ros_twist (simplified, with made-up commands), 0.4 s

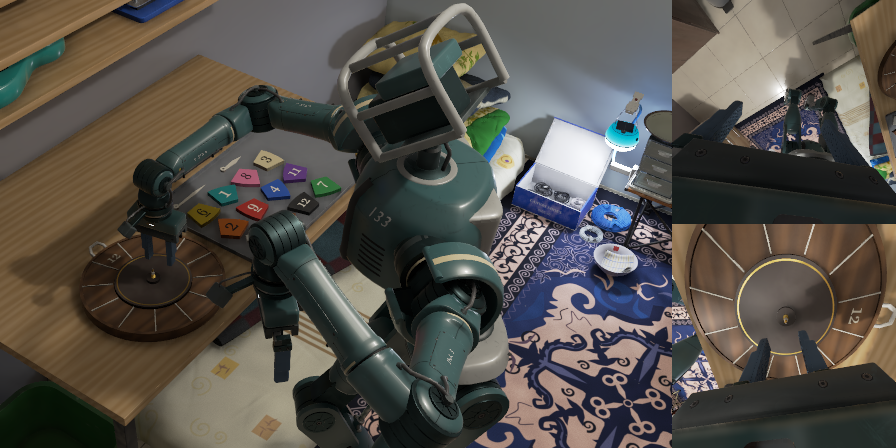R 476 -284 81, 0 -1 -100, 84 -54 1, 40. L 329 260 387, 0 0 -100, 0 -100 0, 110. Base. Camera 495 1154 1412, -20 -73 -65, -98 21 6

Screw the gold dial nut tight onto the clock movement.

right_twist: {linear: {x: -0.221, y: -0.162, z: 0.007}, angular: {x: 0.01, y: 0.01, z: -0.02}}
right_gripper: {position: 0.040}
left_twist: {linear: {x: 0.000, y: 0.000, z: 0.000}, angular: {x: 0.00, y: 0.00, z: 0.00}}
left_gripper: {position: 0.110}
cmd_vel: {linear: {x: 0.000, y: 0.000}, angular: {z: 0.000}}
